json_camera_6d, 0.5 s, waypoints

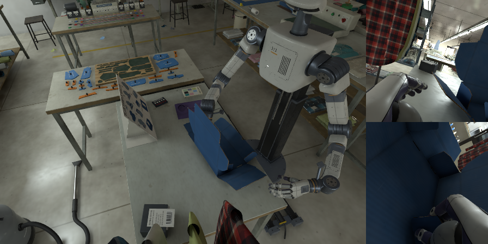R 126 120 1265, -32 74 59, 32 67 -67, 0, tips 23 43 123, 20 54 125, 4 45 121, -12 45 119, -27 49 109. L 450 288 1032, -73 -4 69, 67 -23 70, 96, tips 15 10 124, 21 -102 125, 4 -104 125, -13 -104 122, -27 -100 105. Base. Camera 1799, -4 -70 -71
{"right": {"position": [0.126, 0.120, 1.265], "rotation": [0.893, 0.028, 0.448, 0.317, 0.667, -0.674], "gripper": 0.000, "thumb": [0.023, 0.043, 0.123], "index": [0.020, 0.054, 0.125], "middle": [0.004, 0.045, 0.121], "ring": [-0.012, 0.045, 0.119], "little": [-0.027, 0.049, 0.109]}, "left": {"position": [0.450, 0.288, 1.032], "rotation": [-0.130, -0.971, -0.200, 0.674, -0.234, 0.700], "gripper": 0.096, "thumb": [0.015, 0.010, 0.124], "index": [0.021, -0.102, 0.125], "middle": [0.004, -0.104, 0.125], "ring": [-0.013, -0.104, 0.122], "little": [-0.027, -0.100, 0.105]}, "base": [0.000, 0.000, 0.000]}

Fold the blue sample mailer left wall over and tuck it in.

{"right": {"position": [0.126, 0.132, 1.277], "rotation": [0.893, 0.028, 0.449, 0.318, 0.667, -0.674], "gripper": 0.000, "thumb": [0.020, 0.079, 0.101], "index": [0.019, 0.031, 0.113], "middle": [0.005, 0.038, 0.116], "ring": [-0.012, 0.046, 0.119], "little": [-0.027, 0.049, 0.109]}, "left": {"position": [0.403, 0.260, 1.104], "rotation": [-0.125, -0.972, -0.200, 0.680, -0.231, 0.696], "gripper": 0.096, "thumb": [0.015, 0.012, 0.124], "index": [0.021, -0.106, 0.124], "middle": [0.004, -0.106, 0.125], "ring": [-0.013, -0.107, 0.122], "little": [-0.028, -0.105, 0.102]}, "base": [0.000, 0.000, 0.000]}
